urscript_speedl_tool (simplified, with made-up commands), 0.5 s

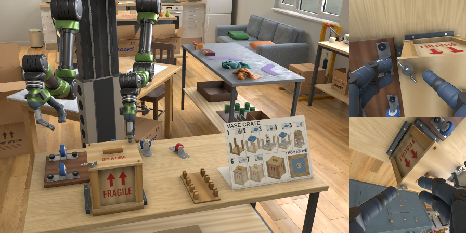R -444 587 1265, 49 87 -3, 51 -26 82, 30, tips 0 -24 145, 12 23 146, -12 23 147. L -179 708 1402, 0 100 0, 9 0 -100, 43, tips 0 30 145, 12 -30 147, -12 -29 147. Base. Camera 952, 1 40 92, 100 -2 0

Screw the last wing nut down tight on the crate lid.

right: speedl(in_tool([0.000, 0.000, 0.000, 0.00, 0.00, 0.00]), a=5)
right: rq_move(194)
right: set_thumb([0.000, 0.000, 0.000])
right: set_index([0.000, 0.000, 0.000])
right: set_middle([0.000, 0.000, 0.000])
left: speedl(in_tool([-0.003, 0.000, -0.030, -0.02, 0.00, -0.07]), a=5)
left: rq_move(169)
left: set_thumb([0.000, 0.000, 0.000])
left: set_index([0.000, 0.000, 0.000])
left: set_middle([0.000, 0.000, 0.000])
set_base([0.000, 0.000, 0.000])
